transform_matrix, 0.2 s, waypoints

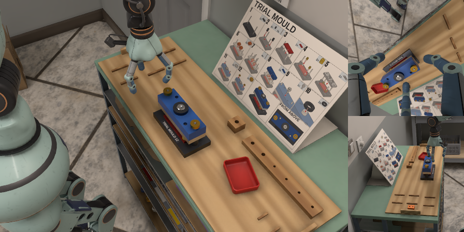R 282 -237 197, 0 0 -100, 100 2 0, 91, tips 0 -59 147, 44 25 147, -44 25 147. Base. Camera -225 -749 848, 51 42 -75, 62 -79 -2
matrix: -0.017 1.000 0.000 0.282 1.000 0.017 -0.004 -0.237 -0.004 -0.001 -1.000 0.197; gripper: 0.091; thumb: 0.000 -0.059 0.147; index: 0.044 0.025 0.147; middle: -0.044 0.025 0.147
base: 0.000 0.000 0.000

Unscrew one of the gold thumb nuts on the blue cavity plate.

matrix: 0.407 0.913 0.001 0.288 0.913 -0.407 -0.001 -0.241 0.000 0.002 -1.000 0.193; gripper: 0.071; thumb: 0.000 -0.050 0.147; index: 0.034 0.019 0.147; middle: -0.034 0.019 0.147
base: 0.000 -0.001 0.000
